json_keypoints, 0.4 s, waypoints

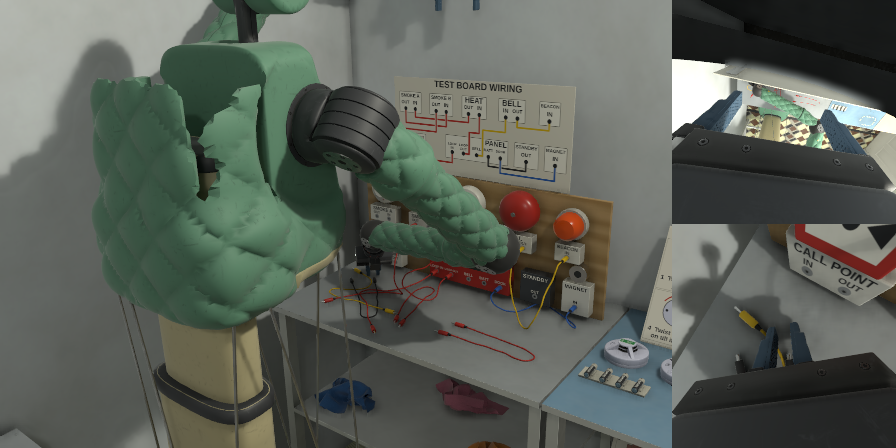R 720 246 18, 41 40 -82, 69 -72 0, 19. L 882 38 812, 0 0 -100, 0 -100 0, 110. Camera -861 -1030 921, 70 63 -34, 65 -76 -6
{"right": {"points": [670.8, 198.8, 116.1, 707.0, 260.2, 17.6, 733.7, 232.3, 17.7]}, "left": {"points": [882.5, 37.6, 932.4, 882.3, -27.3, 812.4, 882.3, 102.7, 812.5]}}

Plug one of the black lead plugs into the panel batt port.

{"right": {"points": [647.6, 176.2, 114.4, 683.9, 237.4, 15.9, 710.6, 209.6, 15.9]}, "left": {"points": [882.3, 37.2, 932.5, 882.1, -27.8, 812.5, 882.1, 102.2, 812.6]}}
